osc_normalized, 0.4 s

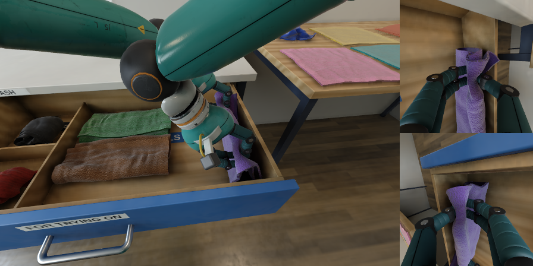R 380 -104 767, -2 -58 -81, -4 81 -58, 5, tips 0 -19 145, 12 3 145, -12 2 144. L 561 -99 765, 17 -57 -80, -12 -82 56, 7, tips 0 22 146, 12 -3 145, -12 -1 144. Base. Head -6 46. Camera 189 -8 1048, 69 -7 -72, -10 -100 0

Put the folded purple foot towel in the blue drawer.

[0.000, 0.123, -0.137, 0.074, 0.012, -0.009, 0.99, 0.000, 0.000, 0.000, 0.000, 0.000, 0.000, 0.000, 0.000, 0.000, 0.002, 0.120, -0.138, 0.064, 0.003, 0.011, 1.00, 0.000, 0.000, 0.000, 0.000, 0.000, 0.000, 0.000, 0.000, 0.000, 0.000, 0.000, 0.000, 0.000, 0.000]
